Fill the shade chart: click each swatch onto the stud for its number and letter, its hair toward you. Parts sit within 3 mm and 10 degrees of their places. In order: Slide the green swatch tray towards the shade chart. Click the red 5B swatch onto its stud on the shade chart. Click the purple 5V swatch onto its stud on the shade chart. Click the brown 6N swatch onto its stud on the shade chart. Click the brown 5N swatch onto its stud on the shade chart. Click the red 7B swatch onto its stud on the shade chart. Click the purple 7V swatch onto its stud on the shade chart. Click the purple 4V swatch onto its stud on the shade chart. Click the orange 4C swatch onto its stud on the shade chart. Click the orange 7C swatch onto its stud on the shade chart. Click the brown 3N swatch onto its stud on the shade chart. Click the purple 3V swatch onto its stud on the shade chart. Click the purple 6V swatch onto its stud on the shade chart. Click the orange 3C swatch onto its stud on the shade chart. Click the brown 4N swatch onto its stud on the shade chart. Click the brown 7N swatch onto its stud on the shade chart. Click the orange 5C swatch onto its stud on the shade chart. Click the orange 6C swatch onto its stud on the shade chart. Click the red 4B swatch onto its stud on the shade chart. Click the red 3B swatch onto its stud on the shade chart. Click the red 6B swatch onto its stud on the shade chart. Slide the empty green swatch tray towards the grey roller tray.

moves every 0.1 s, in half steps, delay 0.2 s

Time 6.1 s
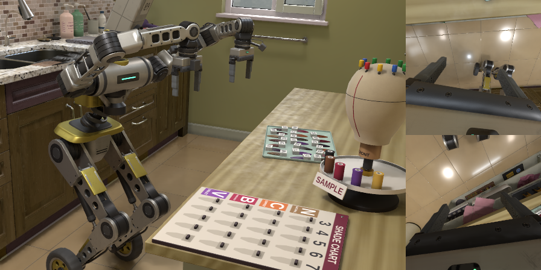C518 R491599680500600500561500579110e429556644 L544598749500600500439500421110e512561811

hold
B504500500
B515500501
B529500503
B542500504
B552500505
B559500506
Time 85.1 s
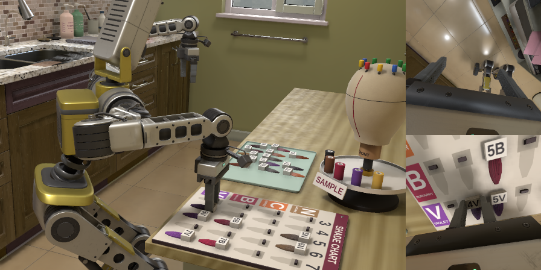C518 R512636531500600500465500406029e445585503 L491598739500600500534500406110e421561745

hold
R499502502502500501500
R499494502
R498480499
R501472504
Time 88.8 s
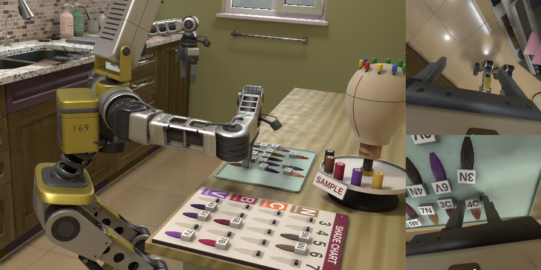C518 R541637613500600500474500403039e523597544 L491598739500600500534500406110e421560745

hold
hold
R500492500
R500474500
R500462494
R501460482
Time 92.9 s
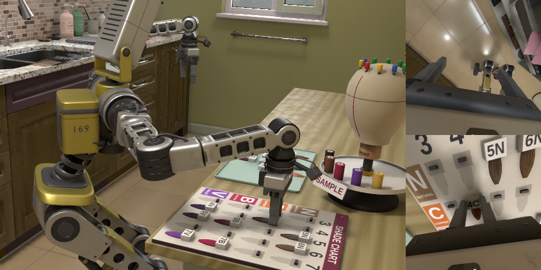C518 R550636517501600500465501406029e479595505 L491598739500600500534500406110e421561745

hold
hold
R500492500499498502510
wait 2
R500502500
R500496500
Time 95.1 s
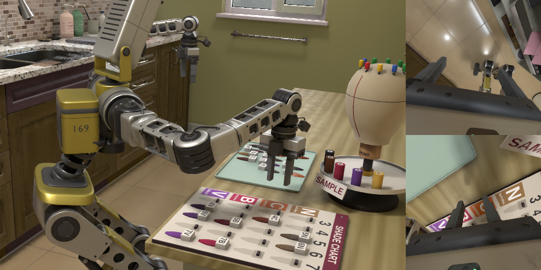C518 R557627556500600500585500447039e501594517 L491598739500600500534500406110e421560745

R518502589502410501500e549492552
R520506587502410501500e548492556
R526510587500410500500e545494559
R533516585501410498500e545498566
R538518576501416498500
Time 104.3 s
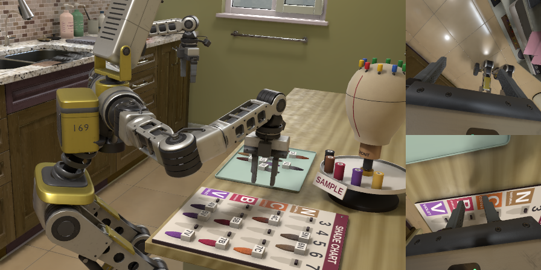C518 R546627555500600499598500479038e492594511 L491598739500600500534500406110e421560745

R517506620502422501500
R517512618501422498500
R519516618501422498500
R517520611502428501500
R514522600502434501500e547496574
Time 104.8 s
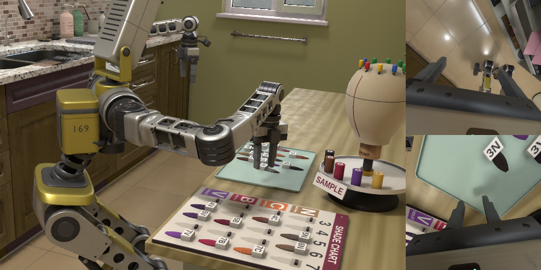C518 R550628584500600499590500544038e512593527 L491598739500600500534500406110e421561746

R513520577502448501500e533498558
R508512550501466498500
R505506526501482498500
R501504511
hold
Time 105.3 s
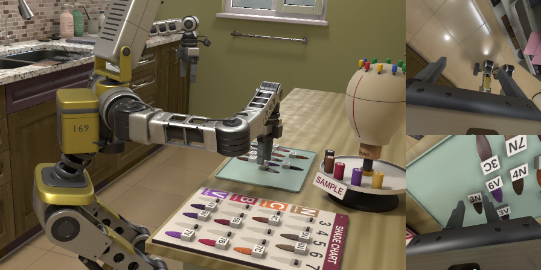C518 R554633608500600500554500584038e523593544 L491598739500600500534500406110e421561746

hold
R501500498
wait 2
R501506498
R501512498
R500516500501498502500
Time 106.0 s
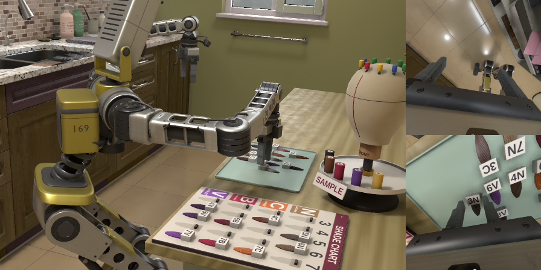C518 R554634609500600500553500585038e524594545 L491598739500600500534500406110e421561746

R500518500
R500512500500500500500
hold
hold
R500500500
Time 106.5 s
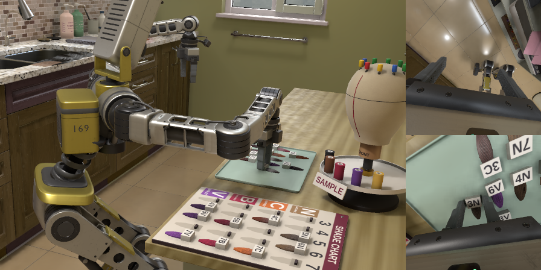C518 R554637609500600500552500585038e523595545 L491598739500600500534500406110e421561746

R500500500500500500462
hold
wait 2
R500498500
R500482500
R501466498500502500500
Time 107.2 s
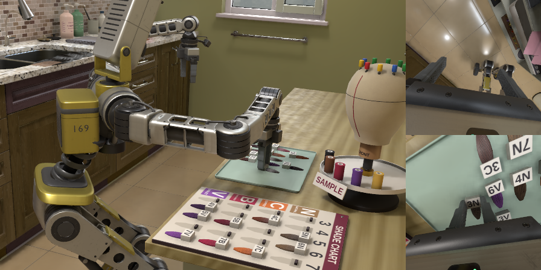C518 R554637609500600500552500585029e523595545 L491598739500600500534500406110e421561746

R501460490500510500500
R502462478500520500500
R504466457500538500500
R506472439500558500500
R508480423500574500500
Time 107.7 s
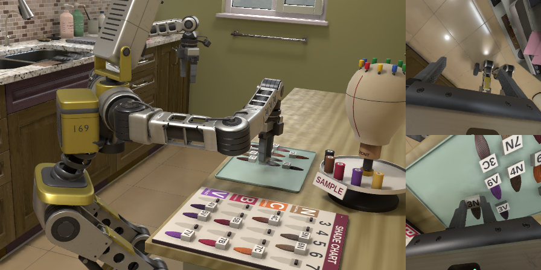C518 R554630606500600500558500581029e523592544 L491598739500600500534500406110e421561746

R509488413500582500500
R510494409500586500500
R510498409499588502500
R510500409498588501500
R508500409498588499500
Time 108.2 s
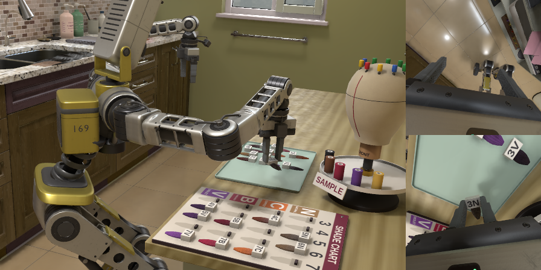C518 R557625586500600501596500527029e515592531 L491598739500600500534500406110e421561746

R508500409498588499500
R510500409500586500500
R514500410500586500500
R517500409500588500500
R522502411498588501500
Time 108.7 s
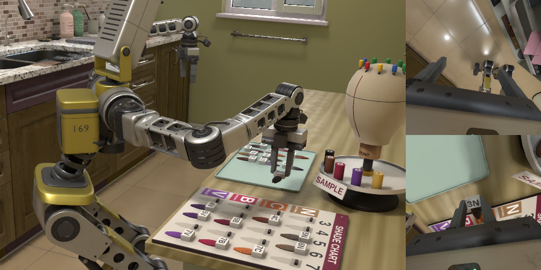C518 R559625561500600500585501448029e505593520 L491598739500600500534500406110e421561746

R528504412498586501500e489492495
R531504415498586499500
R533502416499586498500
R531504424498578499500
R528506435500566500500
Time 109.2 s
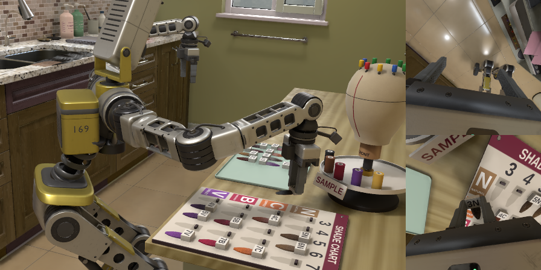C518 R566625537499600500520501402029e501592517 L491598739500600500534500406110e421561745

R519504456500548500500
R510502472498528499500
R505500489498512499500
hold
R500500500
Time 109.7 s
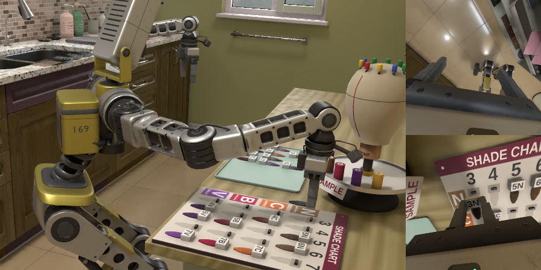C518 R572626522499600501467500406029e503592519 L491598739500600500534500406110e421561745

hold
R500504500
R502518501
R504530501501500498500
R502534501
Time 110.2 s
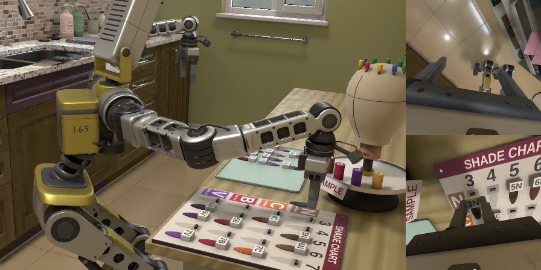C518 R572627522500600500465500406029e503592519 L491598739500600500534500406110e421561745

R500532500
R500530500
R500530500
R500540500
R500550500
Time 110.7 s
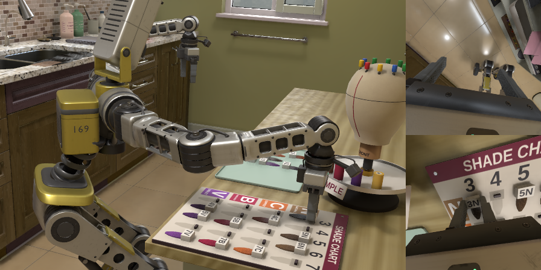C518 R573635522500600501465501406029e502594517 L491598739500600500534500406110e421561745

R500532500
R498506499
R498498499
R500494500
hold
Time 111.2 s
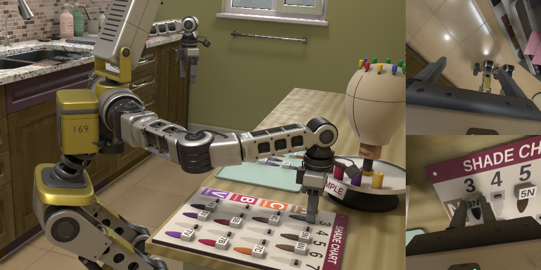C518 R573636522501600500466501406029e501595517 L491599739500600500534500406110e421561746

hold
hold
R500494500499500502510
hold
hold
hold
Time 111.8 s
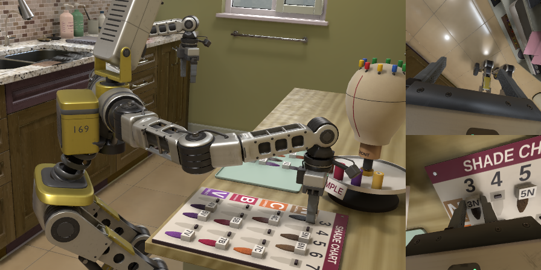C518 R573635522501600500465500406039e502595517 L491598739500600500534500406110e421561745

R499498502
R500486500
R499474502500498500500
R495472509500490500500
R490478520500478500500
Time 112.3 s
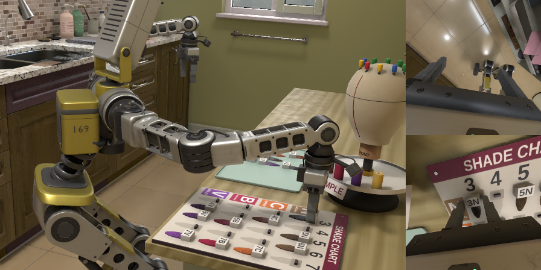C518 R573634522500600500465500406039e502594518 L491598739500600500534500406110e421561745

R482482540500458500500
R476486562500440500500
R468490580500424500500
R463494589500412500500
R464498594499408502500
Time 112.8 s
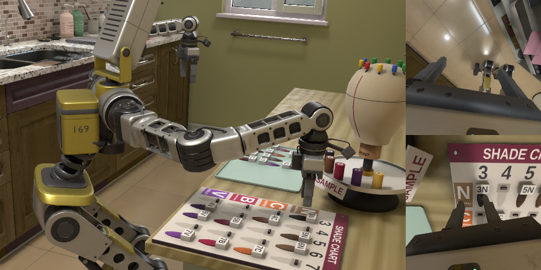C518 R569628531501600500495500400039e501594517 L491598739500600500534500406110e421561745

R468500595501408502500e508496507
R477500598502406501500e520492516
R486500598502406501500e532494526
R493500600500408500500e543496538
R502500601500408500500e547494545
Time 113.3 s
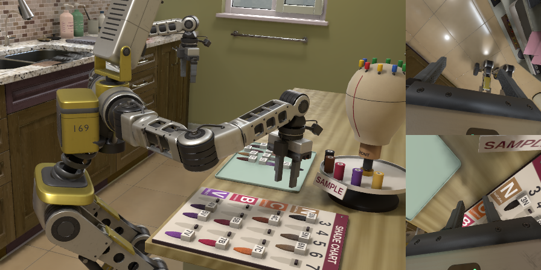C518 R560627555500600500571500430039e503593518 L491598739500600500534500406110e421561746

R512500600500408500500
R521502598500408500500
R528504596502408501500
R533508593502408501500
R535514592500406500500
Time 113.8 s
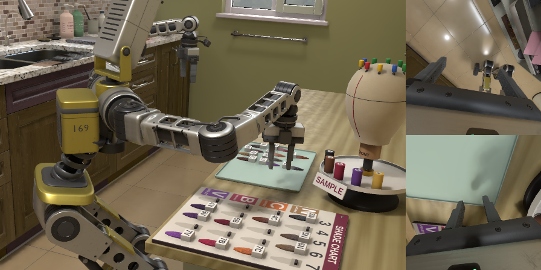C518 R562627582500600499600500509039e515592531 L491598739500600500534500406110e421561746

R535520592500408500500
R531520584501416498500
R527520571501428498500
R521516550501448498500
R512510531500468500500
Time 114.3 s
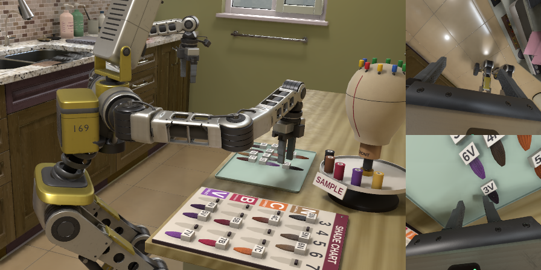C518 R570631607500600500560500580039e526592553 L491598739500600500534500406110e421561746

R504504514500486500500
hold
hold
hold
R500506500
R500514500502500499500
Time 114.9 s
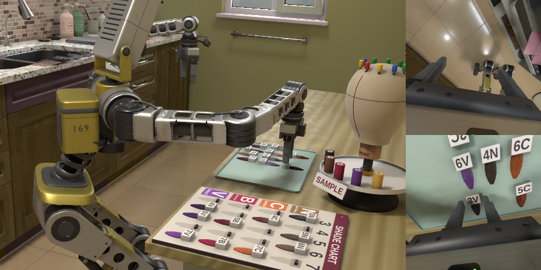C518 R573633615500600500536500593039e528593560 L491598739500600500534500406110e421561746

R500520500
R500518500500500500500
R500512500
hold
hold
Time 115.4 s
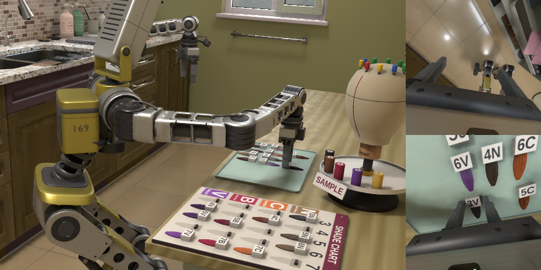C518 R573637615500600500536499593039e528595559 L491598739500600500534500406110e421561746

hold
R500500500500500500461
hold
hold
hold
R500490500
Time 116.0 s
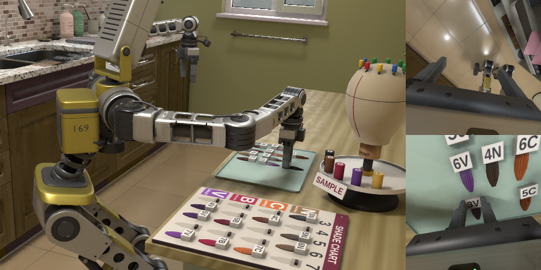C518 R573638615500600500536500593029e528595559 L491598739500600500534500406110e421561746

R500474500
R497462497500504500500
R491460489500514500500
R479464473500532500500
R467468457500552500500
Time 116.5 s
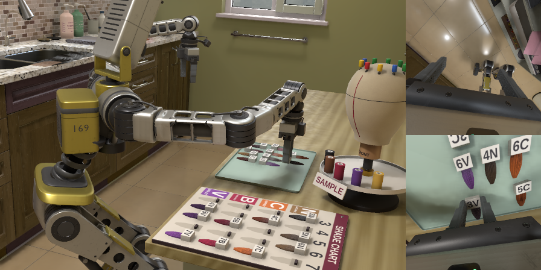C518 R573632614500600500538500592029e528593560 L491598739500600500534500406110e421561746

R454474443502570501500e475490430
R445484434501584502500
R442492429499592502500
R442496427499594502500
R441500426501594502500
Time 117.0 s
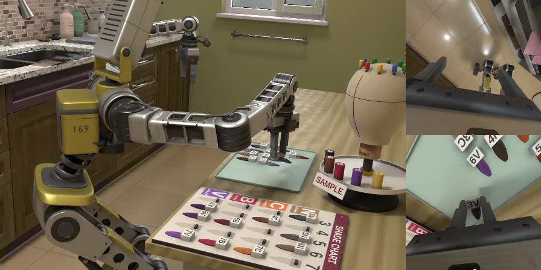C518 R563625602501600501579499562029e523590545 L491598739500600500534500406110e421561746

R439502426501594502500
R440502428499594502500
R442500429499594502500
R441500426499594502500
R441500426499594502500
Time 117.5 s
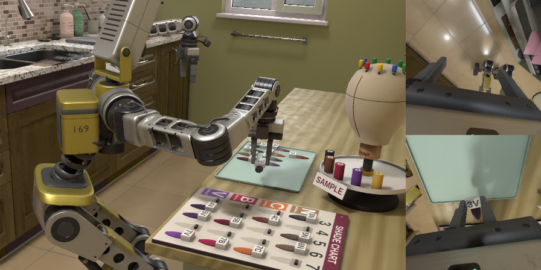C518 R547625582501600501598499480029e510592524 L491598739500600500534500406110e421561746

R441502426499592502500
R442502427499592502500
R442502429502594501500
R442504429500594500500
R443506431499588502500
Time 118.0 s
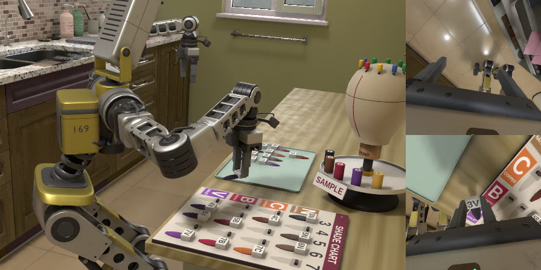C518 R532625562500600500548500412029e489594509 L491598739500600500534500406110e421561746

R450506437499578502500e416512479
R462504451499562502500e433506486
R476502470499542502500e452496494
R486502483500522500500e471490498
R494502492500508500500
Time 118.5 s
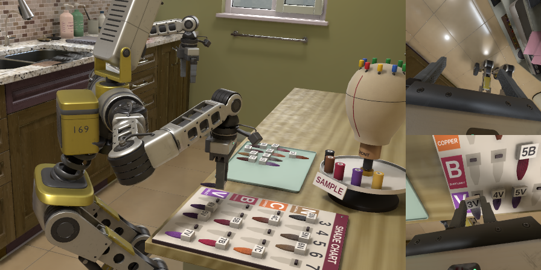C518 R517626544500600501471501404029e466597502 L491598739500600500534500406110e421561745

hold
hold
hold
R501516502
R503532505498498499500
R501534502
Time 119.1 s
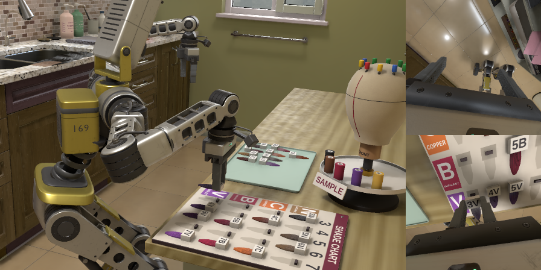C518 R516627543500600501465501406029e462596501 L491598739500600500534500406110e421561746

R500530500
R500528500
R500528500
R500532500
R500532500
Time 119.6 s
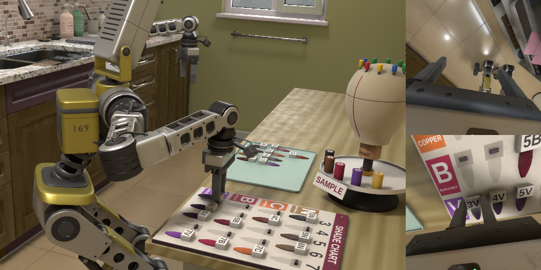C518 R516635543500600500466500406029e460595501 L491598739500600500534500406110e421561746

R500520500
R500504500
R500498500
R500496500
R500494500
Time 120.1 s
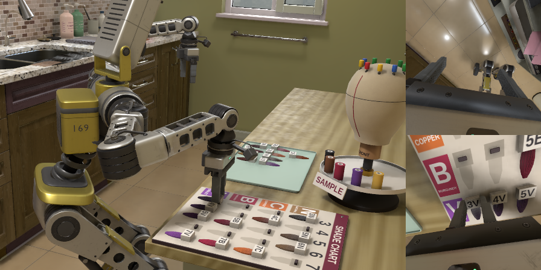C518 R516636543500600500466500406029e459595501 L490598739500600500534500406110e421561746

hold
hold
R500494500500500500510
R500494500500500500509
hold
hold
